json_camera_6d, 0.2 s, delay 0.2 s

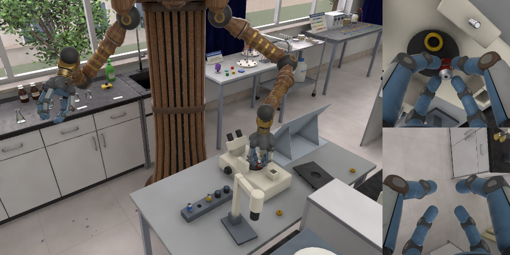R -583 -43 1247, -17 96 -21, -98 -16 9, 50, tips 0 -35 179, 35 0 179, 0 35 179, -35 0 179. L 349 172 1523, 1 86 52, 90 -23 36, 32, tips 0 26 179, 26 0 179, 0 -26 179, -26 0 179. Base. Camera 1073, -2 -85 -52
{"right": {"position": [-0.583, -0.043, 1.247], "rotation": [-0.053, -0.224, -0.973, -0.983, -0.158, 0.090], "gripper": 0.050, "thumb": [0.000, -0.035, 0.179], "index": [0.035, 0.000, 0.179], "middle": [0.000, 0.035, 0.179], "ring": [-0.035, 0.000, 0.179]}, "left": {"position": [0.349, 0.172, 1.523], "rotation": [-0.431, -0.462, 0.775, 0.902, -0.233, 0.362], "gripper": 0.032, "thumb": [0.000, 0.026, 0.179], "index": [0.026, 0.000, 0.179], "middle": [0.000, -0.026, 0.179], "ring": [-0.026, 0.000, 0.179]}, "base": [0.000, 0.000, 0.000]}

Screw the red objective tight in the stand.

{"right": {"position": [-0.583, -0.042, 1.246], "rotation": [-0.054, -0.224, -0.973, -0.983, -0.158, 0.091], "gripper": 0.050, "thumb": [0.000, -0.035, 0.179], "index": [0.035, 0.000, 0.178], "middle": [0.000, 0.035, 0.178], "ring": [-0.034, 0.000, 0.179]}, "left": {"position": [0.350, 0.172, 1.523], "rotation": [-0.973, -0.102, 0.207, 0.229, -0.509, 0.830], "gripper": 0.032, "thumb": [0.000, 0.026, 0.179], "index": [0.026, 0.000, 0.179], "middle": [0.000, -0.026, 0.179], "ring": [-0.027, -0.001, 0.179]}, "base": [0.000, 0.000, 0.000]}
